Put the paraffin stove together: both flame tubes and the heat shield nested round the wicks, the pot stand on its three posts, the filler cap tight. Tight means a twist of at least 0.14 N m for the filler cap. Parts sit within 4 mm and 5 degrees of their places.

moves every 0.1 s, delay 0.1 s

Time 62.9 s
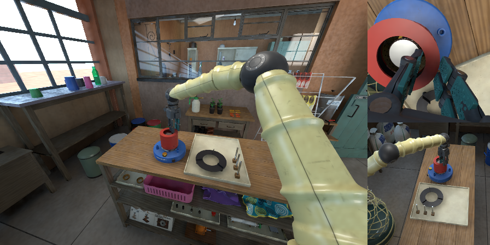C526 R483603435501600501583498556030e556507345

R500507499
hold
hold
R500500500500500500515
R500500500500500500514
hold
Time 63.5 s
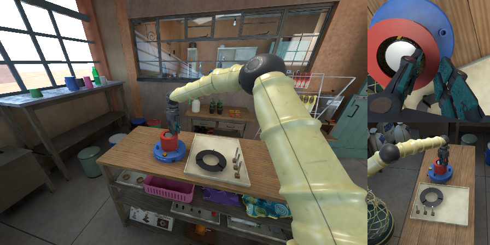C526 R483606435501600502583498556031e556509347

hold
hold
hold
R501489499
R504479498500500500503
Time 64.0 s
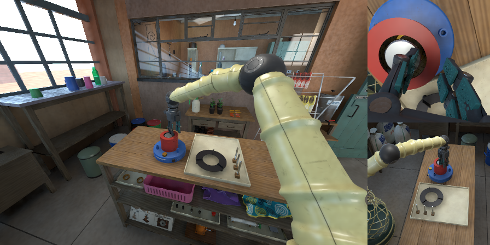C526 R483606435501600501583498556044e556509347

R516475494
R531479490500500500494
R543487487e538486485
R548495486500500500493e542489485
R549499485e542490485
